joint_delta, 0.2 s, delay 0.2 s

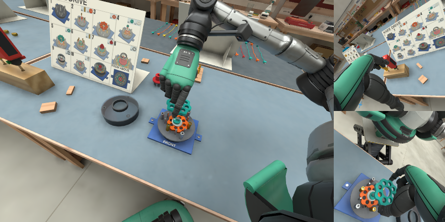R joints 112 66 -83 113 135 -98 -81, 381 -195 932, -1 -1 -100, -72 70 0, 46, tips 15 5 124, 15 87 125, 6 45 63, -10 42 56, -22 42 51. L joints 125 70 -69 108 93 -81 21, 530 256 1114, 17 -6 -98, -92 34 -18, 96, tips 15 12 123, 21 -106 124, 4 -106 125, -13 -107 122, -28 -104 102. Torso joints 136. Base. Head -26 35. Camera 196 -39 1167, 55 -36 -75, -42 -90 12

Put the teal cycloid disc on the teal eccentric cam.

R558503528508540473539485t500509500i500490500r500500500l500500500 L561474525470517447501500t500500500m500500500 T472 B500500500
